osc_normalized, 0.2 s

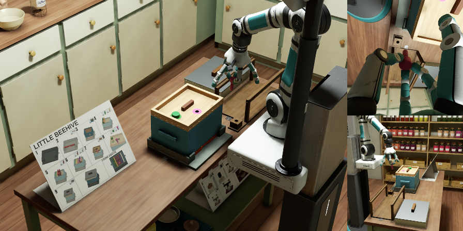R 367 -148 284, 14 -5 -99, 75 -64 14, 21, tips 0 -19 146, 90 -29 145, 11 16 146, -11 15 146, -91 -30 144. Base. Camera -608 1546 1488, 49 -65 -58, -80 -60 0

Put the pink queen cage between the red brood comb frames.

[0.085, 0.153, -0.005, 0.019, -0.062, -0.207, 0.92, 0.000, 0.000, 0.000, 0.000, 0.000, 0.000, 0.000, 0.000, 0.000, 0.000, 0.000, 0.000, 0.000, 0.000, 0.000, 0.000, 0.000, 0.000]
